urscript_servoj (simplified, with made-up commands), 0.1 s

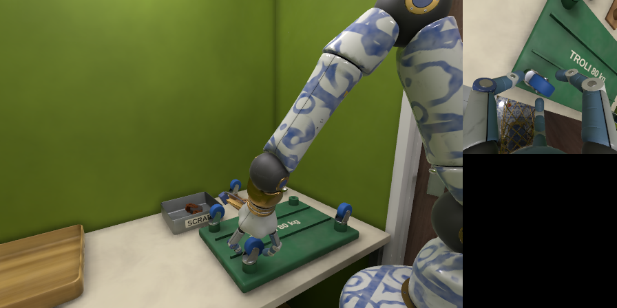R joints -8 16 24 134 118 -33 7, 439 109 110, 40 -21 -89, -25 -96 12, 60, tips 0 -37 146, 33 18 146, -35 19 147. Torso joints 491. Base. Camera 63 504 486, 72 -65 -25, -68 -73 -4
servoj([-0.1359, 0.2708, 0.4247, 2.3314, 2.0527, -0.5762, 0.1290])
rq_move(147)
set_thumb([0.000, -0.037, 0.146])
set_index([0.033, 0.018, 0.146])
set_middle([-0.035, 0.019, 0.147])
set_torso([0.491])
set_base([0.000, 0.000, 0.0000])

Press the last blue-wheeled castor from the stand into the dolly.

servoj([-0.1357, 0.2708, 0.4244, 2.3319, 2.0520, -0.5748, 0.1297])
rq_move(144)
set_thumb([0.000, -0.038, 0.146])
set_index([0.033, 0.019, 0.146])
set_middle([-0.034, 0.020, 0.147])
set_base([0.000, 0.000, -0.0003])
